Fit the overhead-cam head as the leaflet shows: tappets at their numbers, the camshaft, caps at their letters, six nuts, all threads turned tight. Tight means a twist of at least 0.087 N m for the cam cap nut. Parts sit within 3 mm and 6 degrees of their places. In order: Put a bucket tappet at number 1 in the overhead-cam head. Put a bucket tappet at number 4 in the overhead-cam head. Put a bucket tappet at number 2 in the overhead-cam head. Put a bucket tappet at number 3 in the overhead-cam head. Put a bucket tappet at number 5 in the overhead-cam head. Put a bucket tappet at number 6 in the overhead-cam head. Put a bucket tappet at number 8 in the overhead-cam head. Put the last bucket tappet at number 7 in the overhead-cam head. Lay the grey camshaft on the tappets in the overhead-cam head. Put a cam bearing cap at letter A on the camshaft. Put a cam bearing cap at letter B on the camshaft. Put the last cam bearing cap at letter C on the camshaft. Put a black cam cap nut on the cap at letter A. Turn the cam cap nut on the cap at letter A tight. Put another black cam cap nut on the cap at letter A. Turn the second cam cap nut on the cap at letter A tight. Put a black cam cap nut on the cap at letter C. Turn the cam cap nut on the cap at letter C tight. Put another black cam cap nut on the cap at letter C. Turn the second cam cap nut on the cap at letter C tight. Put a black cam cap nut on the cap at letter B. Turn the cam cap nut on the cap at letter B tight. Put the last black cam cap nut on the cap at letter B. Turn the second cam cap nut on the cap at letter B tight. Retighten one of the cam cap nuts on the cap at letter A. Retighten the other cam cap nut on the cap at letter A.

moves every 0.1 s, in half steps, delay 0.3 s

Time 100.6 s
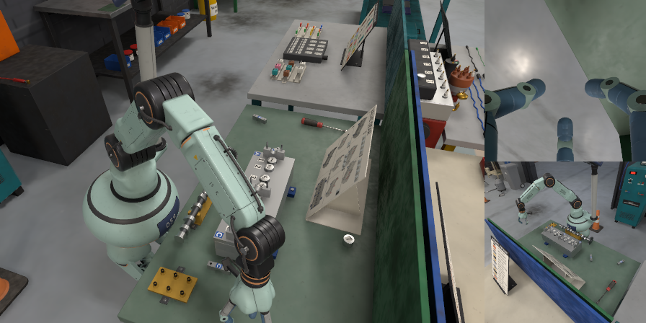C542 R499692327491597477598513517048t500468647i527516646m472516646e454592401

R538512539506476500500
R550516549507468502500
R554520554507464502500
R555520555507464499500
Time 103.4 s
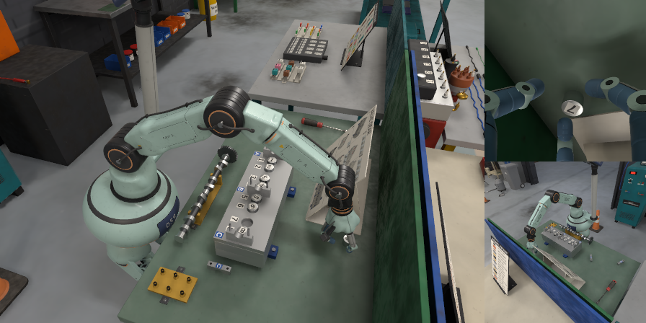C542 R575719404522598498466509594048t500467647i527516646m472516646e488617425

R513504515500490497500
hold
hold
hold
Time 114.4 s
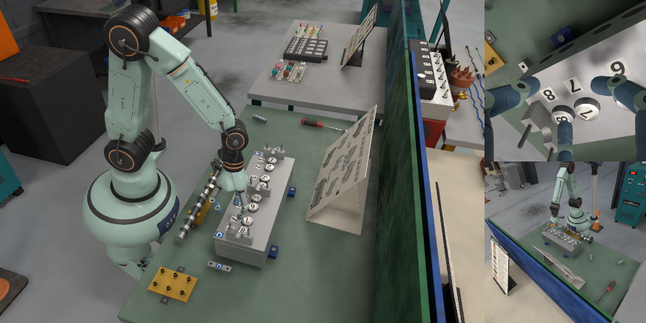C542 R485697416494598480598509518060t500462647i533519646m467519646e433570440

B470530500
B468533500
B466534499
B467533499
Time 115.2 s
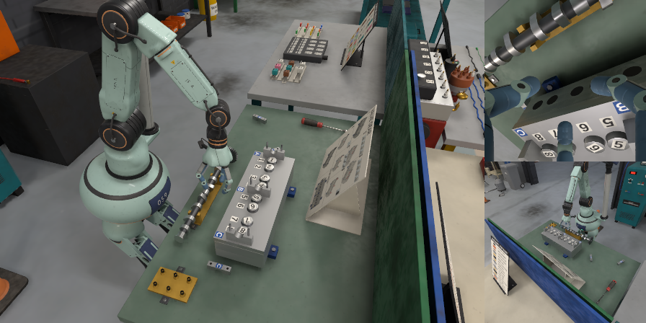C542 R471697444494598480598509518060t500462647i533519646m467519646e420570467

B487513500
B494506500
hold
hold
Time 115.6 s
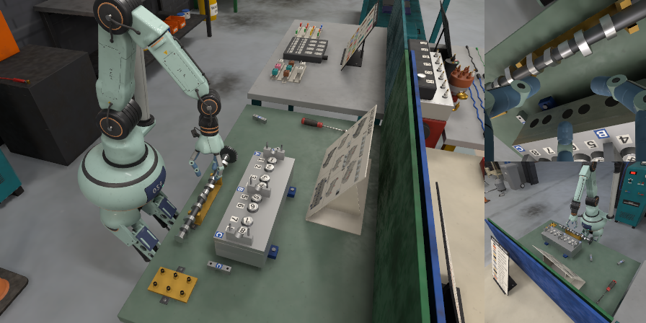C542 R464697460494598480598509518060t500462647i533519646m467519646e412570483

hold
hold
R498506504503494500500
R497514508506486500500
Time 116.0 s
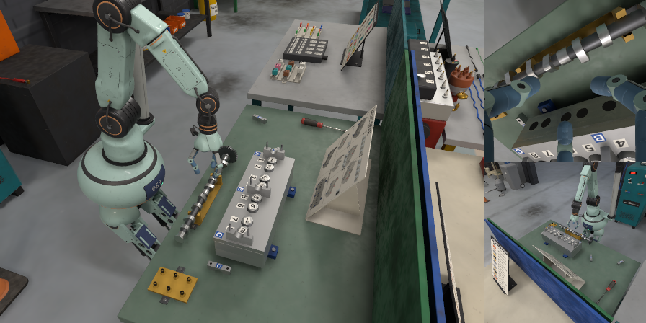C542 R464697460494598480598509518060t500462647i533519646m467519646e412570483

R495522515510476502500
R492528521514468501500
R490532522516466499500
R490534522516466499500
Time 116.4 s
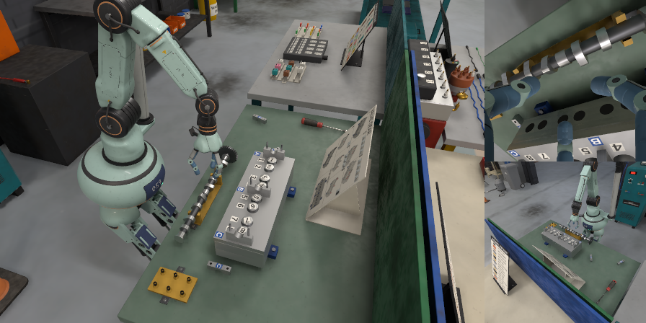C542 R463699462495598482596509526060t500462647i533519646m467519646e413570483

R492534521516466499500
R492532521514466498500
R493524517511472498500
R495516510507482499500
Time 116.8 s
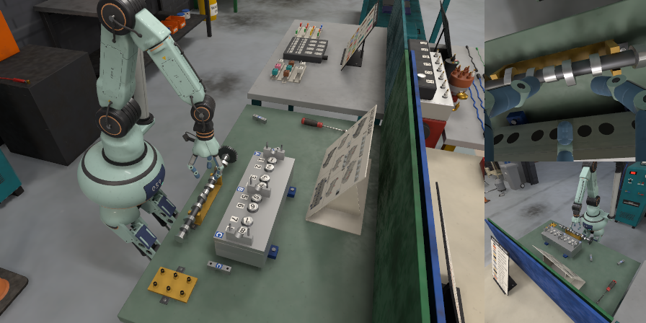C542 R461706467498600493586505550060t500462647i533519646m467519646e417572482

R497508505504490499500
hold
R500500500
hold
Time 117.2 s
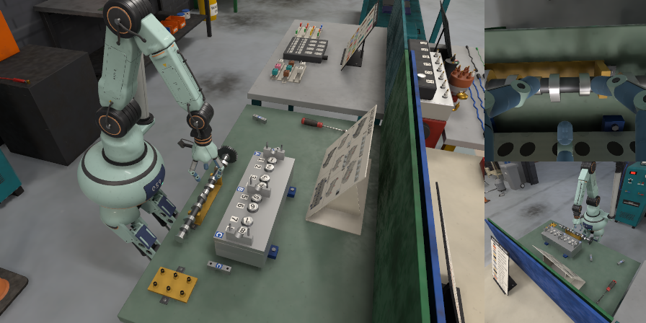C542 R460711470500600499576501565060t500462647i533519646m467519646e419573480

R500502500
R500516500
R501530499
R501538499
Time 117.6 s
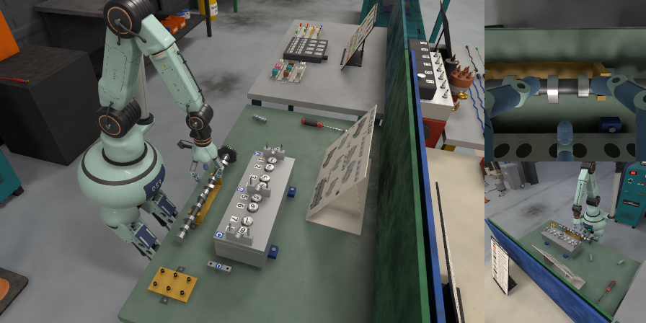C542 R460711470500600500576500565060t500462647i533519646m467519646e419573480

R501540499
R500540500
R500538500
R500534500
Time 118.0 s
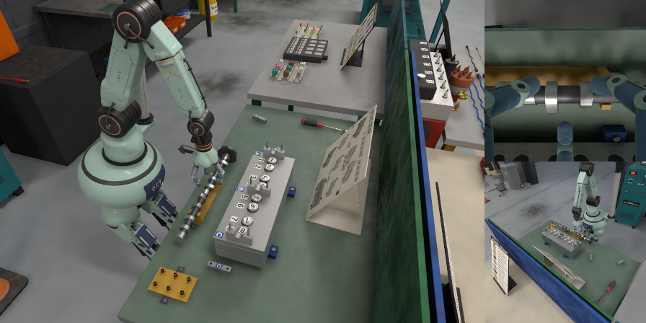C542 R460719470500600500576500565060t500462647i533519646m467519646e427577478

R500530500
R500516500
hold
R500500500
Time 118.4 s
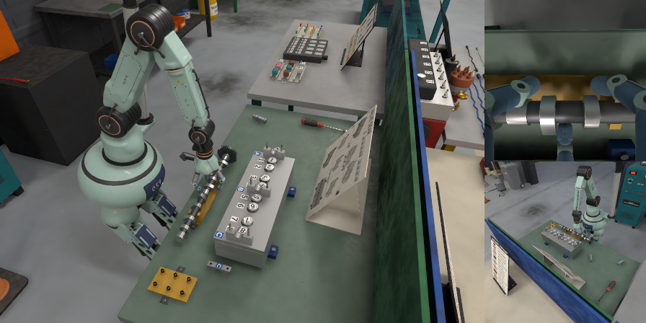C542 R460727470500600500576500565060t500462647i533519646m467519646e435581476

Rt500505500i496498500m504498500
hold
Rt500505500i496498500
Rt500505500i496498500m504498500
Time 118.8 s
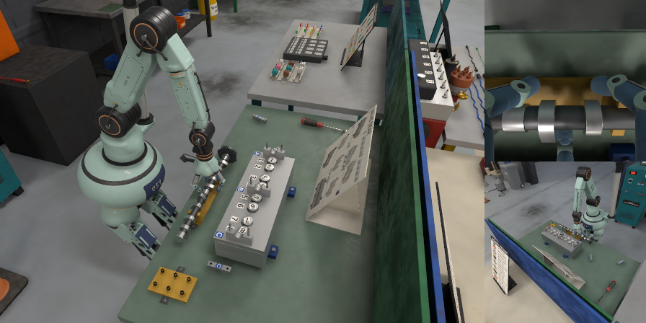C542 R460727470500600500576500565058t500463647i532519646m467519646e435582476

Rt500505500i496498500m504498500
Rt500505500i496498500
Rt500505500i496497500m504498500
Rt500505500m504498500
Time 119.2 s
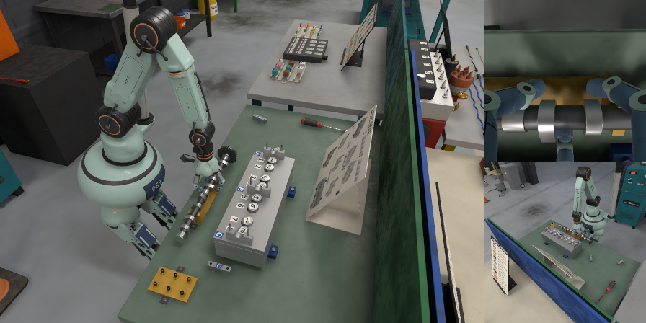C542 R460727470500600500576500565046t500470647i527516646m472516646e435582476

Rt500505500i497498500
Rt500500499i496498500m504498500
Rt500499499i496498500m504498500
Ri496498500m504498500
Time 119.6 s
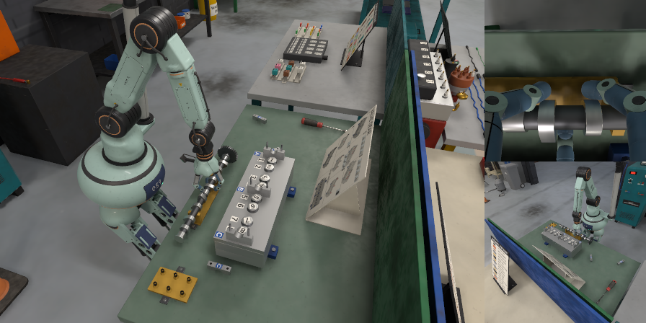C542 R460727470500600500576500565036t500475647i523514646m477514646e435582476

Ri496498500m504498500
Rt500499500i496498500m504498500
Ri496497500m504498500
Ri495497500m504497501
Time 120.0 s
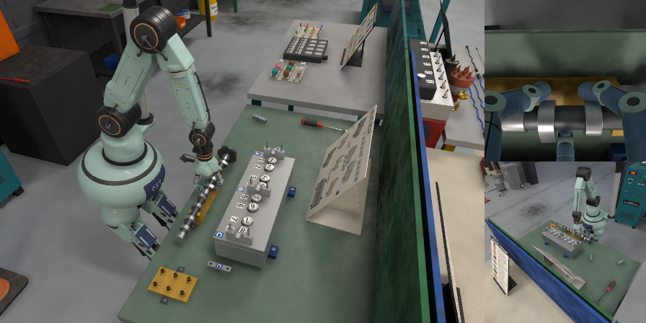C542 R460727470500600500576500565031t500474646i520511647m481511646e435582476

Rm504497500
Ri494498500m504497500
Rt500499500i493497499m501499499
R500500500i493497499
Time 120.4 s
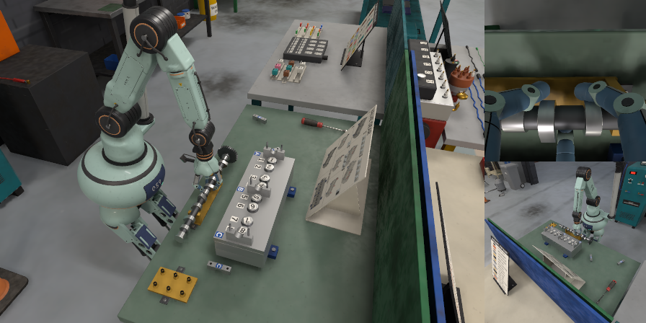C542 R460727470500600500576500565027t500473646i517509647m484509647e435582476

Ri492497498
Ri492497498
Ri492497499
Ri492497499
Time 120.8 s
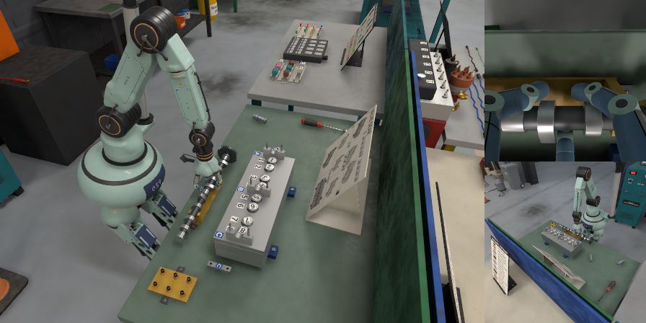C542 R460727470500600500576500566025t500472646i514506648m484509647e435582476

Ri492498499
Rt500504499i490497495m507496497
Rt500515494i478490484m520488488
Rt500525488i469484472m531482476
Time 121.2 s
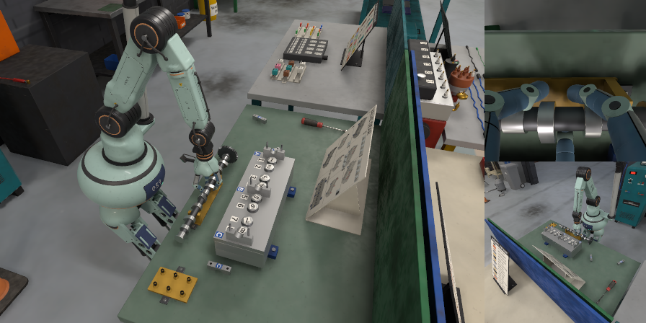C542 R460727470500600500576500566022t500472646i511504648m484509647e435582476

Rt500523488i469486472m533481473
Ri475491479m533481473
hold
Ri477492481m532483475
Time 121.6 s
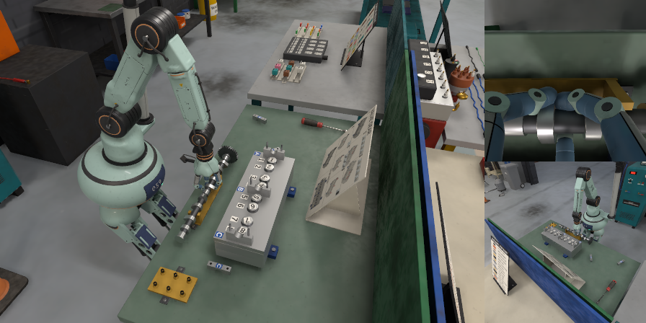C542 R460728470500600500576500566008t500484642i500495640m487507645e436582476

hold
hold
R501482499
R503470497
R501462499
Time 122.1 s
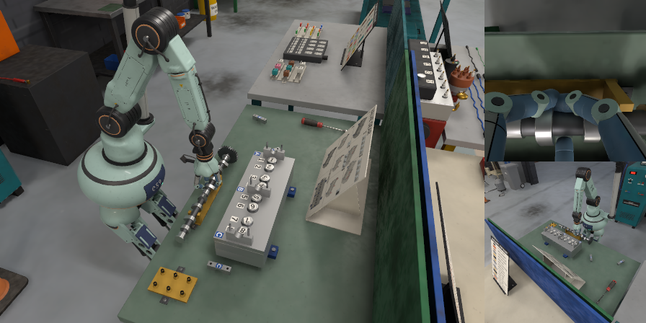C542 R460728470500600500576500565007t500486641i498494640m488506645e436582476

R500460500
R500448500
R499452499t500514492m533483473
R499470499
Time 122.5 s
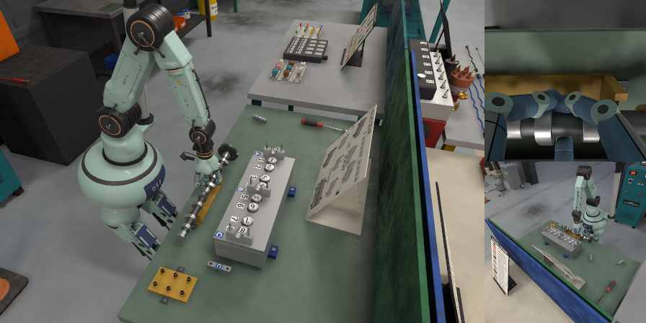C542 R461723470500600500576500565007t500487641i497494640m486506646e431579477

hold
hold
hold
R507480499
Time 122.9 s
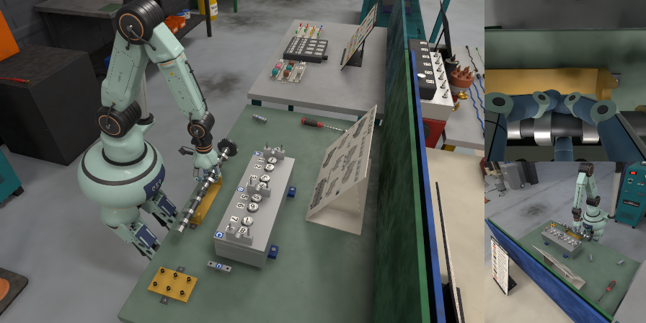C542 R460718470500600500576500565007t500487641i497494639m486506646e426576478

R517470495
R532456490
R540448485
R549440483
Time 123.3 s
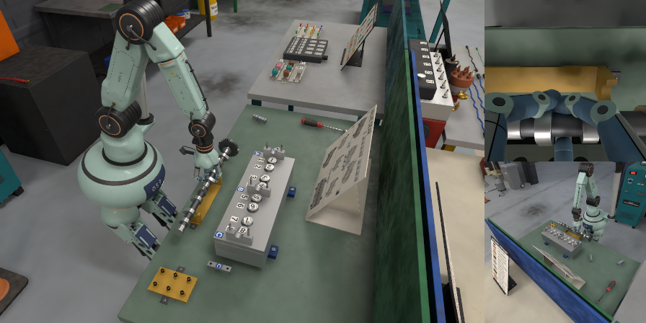C542 R462716469500600500576500565007t500487641i496494639m486505646e425576479

R550438484
R555434483
R552436483
R552434483
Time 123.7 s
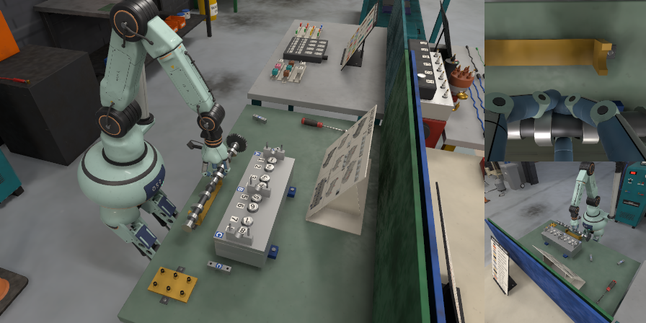C542 R472706466500600501576500565007t500487641i496494639m486505646e422574479

R552436483
R552436483
R552436483
R552438483
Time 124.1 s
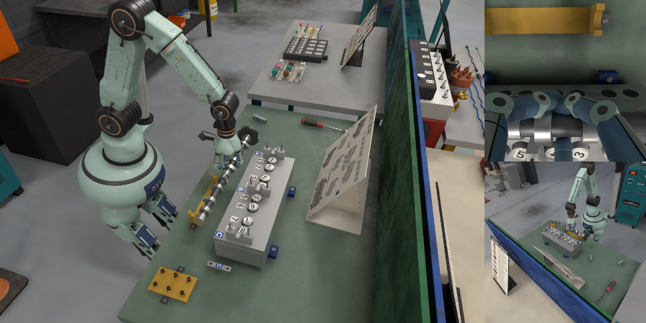C542 R484694463499600501576500566007t500487641i496494639m486505646e422574479

R552442483
R553458482
R553478482
R552504480497500497500
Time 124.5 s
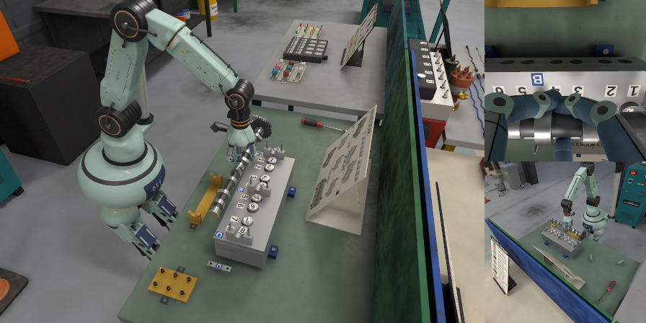C542 R495683459499600501576500566007t500487641i496494639m486505646e424575479

R546518483
R528522489
R512516495
R501506499
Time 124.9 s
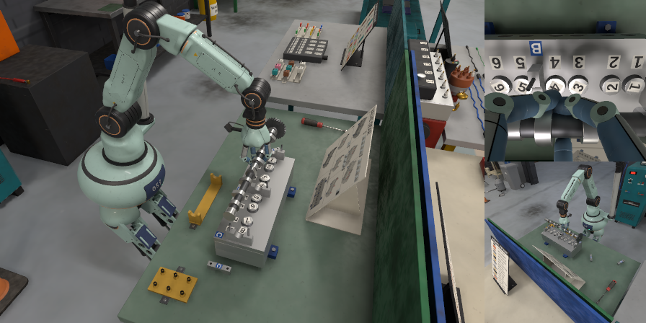C542 R505684456499600500575500566008t500487641i495495639m486505646e431579477

hold
hold
hold
hold
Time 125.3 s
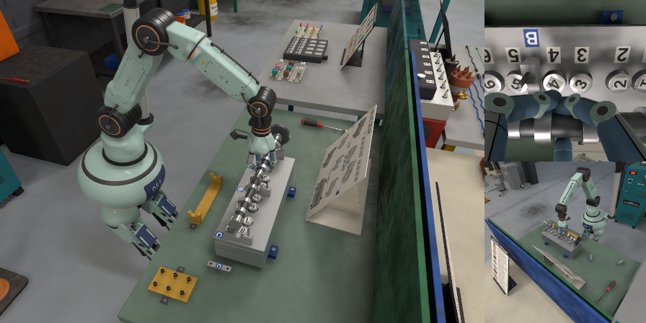C542 R508689455500600500575500566007t500487641i495495639m486505646e436583475

hold
R497486500
R497486500497500497500
hold
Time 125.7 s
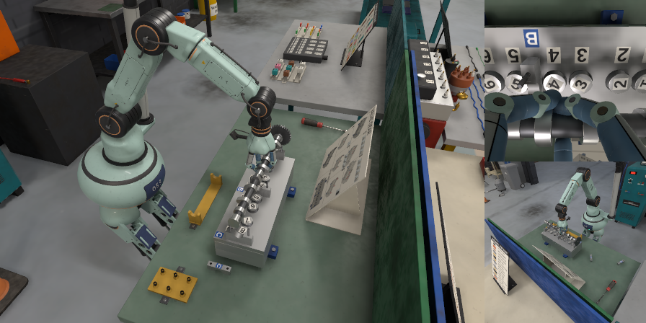C542 R508689455500600500576500566007t500487641i495495639m486505646e436583475

hold
R498498504500496497500
R498510507502494496500
R497516505502494496500
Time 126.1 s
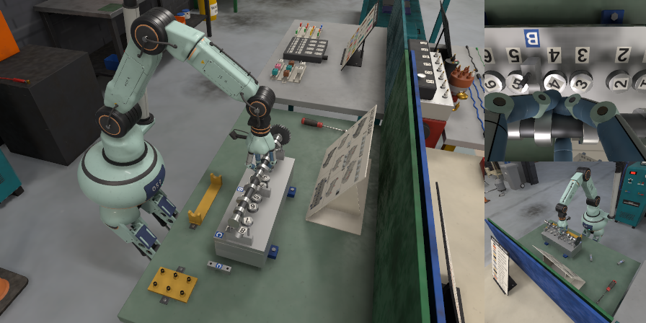C542 R508689454501600500576500566007t500487641i495495639m486505646e436582475

R498514504
R499510501
R499508501
R499508501
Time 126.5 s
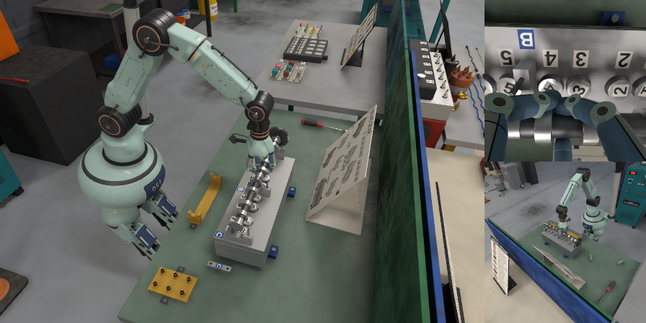C542 R508694456502600501573498568008t500487641i495495639m486505646e437583475

R499510501
R499510501
R497506500
hold
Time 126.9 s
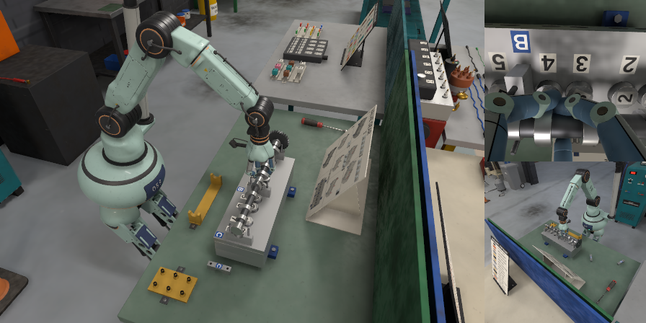C542 R508699456502600501573498568007t500487641i495495639m486505646e440585474

R499490499
R500488500
hold
Rt500511493i483492484m532485476
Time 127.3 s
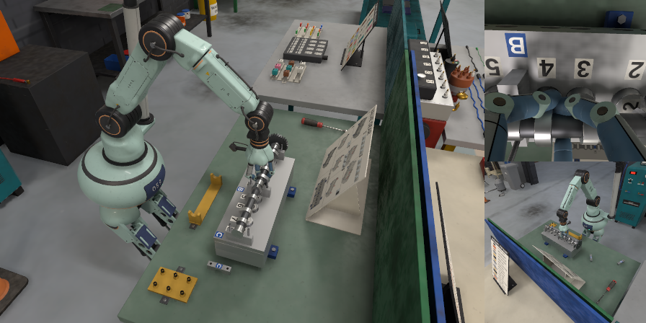C542 R508701456502600501573498568007t500487641i495495639m486505646e441586474

Rt500506497i489495490m526489483
R499498501501500499500t500504498i491497493m523490486
Rt500501500i497502497m517494490
Rt500497503i511510504m506500497
Rt500493505i521515507m497505500
R499492501t500492505i522516507m496505500
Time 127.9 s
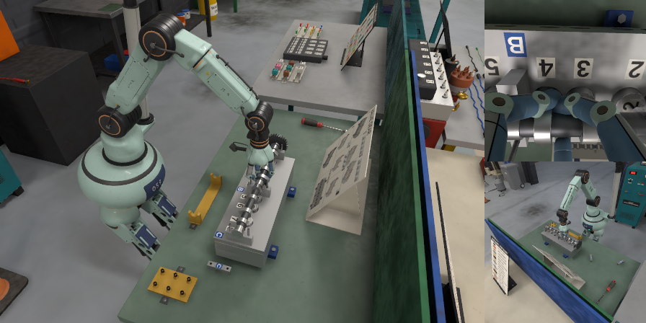C542 R508702456502600502573497568008t500486642i496494639m486505646e441586473

Rt500494503i519514505m498505499
Rt500496502i508507502m502503499
Ri501502500
Rt500493500i502501499m500503498
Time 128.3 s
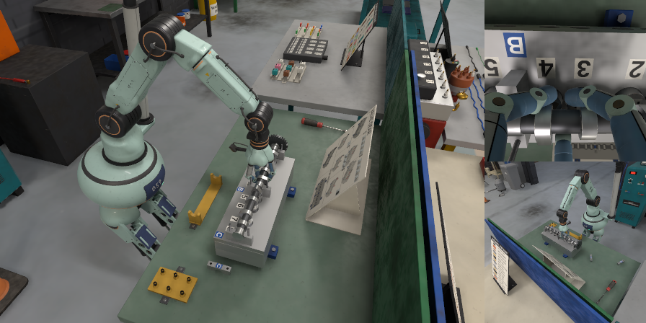C542 R508701456503600502573497568021t500480646i513506645m480510648e441586473

R501498504
R504496507t500495499i502501500m499502498
R505496509t500500499
R505496509t500496499i506503500m495503499
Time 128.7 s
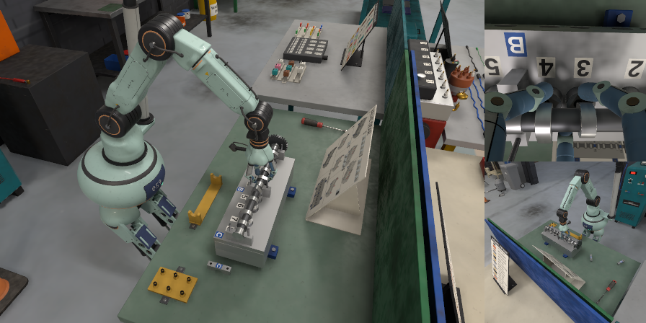C542 R508701456503600502573497568035t500474648i521512646m478514647e441586474

R504494504t500497500
R503494503t500497500m495504500
R500496503
R499496501m499501501
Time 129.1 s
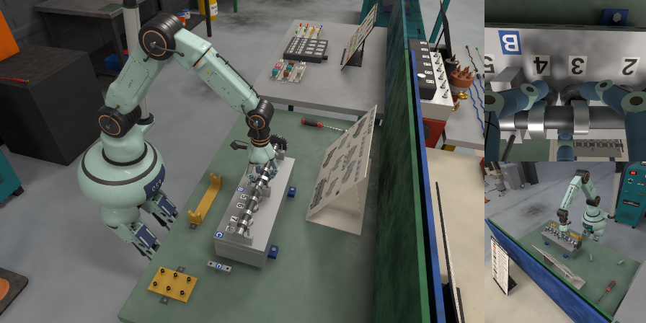C542 R509700457503600502573497568043t500470647i524514646m474515646e441586474

R499480499m501499501
R499462499
R499454499m502498500
R500458500
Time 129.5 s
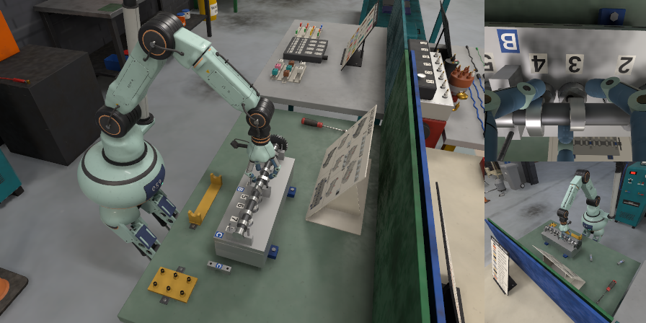C542 R509699458503600502573497568050t500468647i528516646m470518646e440585475

R500472500
hold
hold
hold
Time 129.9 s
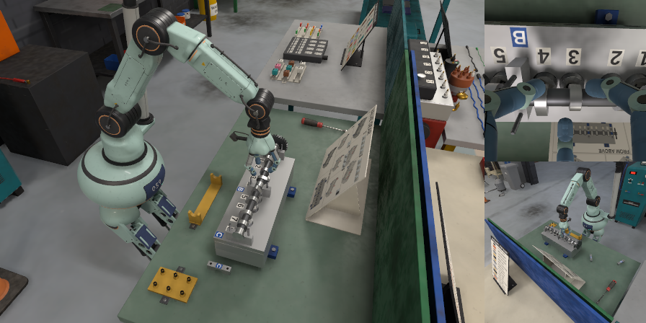C542 R509690458503600502573497568048t500468647i528516646m472516646e436582476

hold
hold
R501502499
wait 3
R502490517499498501500t500504500i497498500m504498500
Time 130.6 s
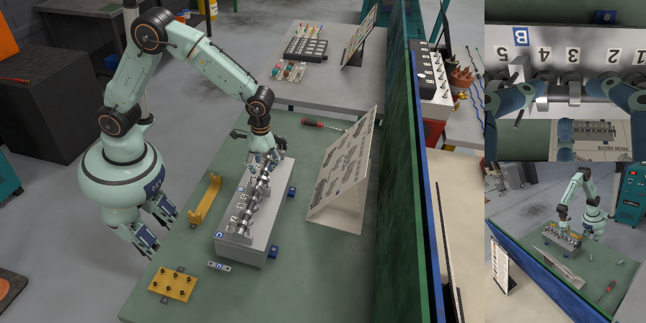C542 R509690457503600502573497568048t500468647i528516646m472516646e436582475

R504480540t500506498i493496498m507496498
R505468565499498501500t500503500i497498500m503498500
R505460584499498501500t500507498i492496498m508495497
R506456597497498503500t500513495i485491493m516491493
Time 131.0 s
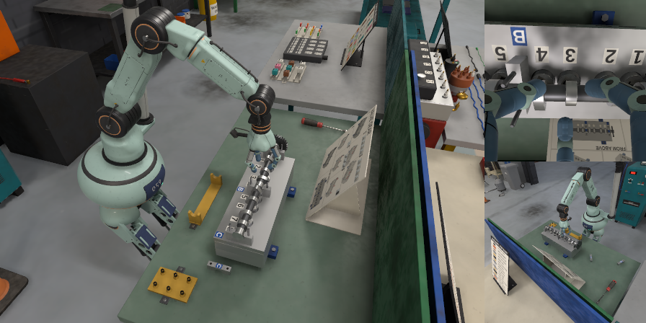C542 R510687461502600501572498569042t500471646i525515646m475514646e435581477

R506462599497498503500t500502500i497499500m503499500
R506476602t500494502i506504503m494504503
R506488605500496503500i510506505
R507504607498496504500
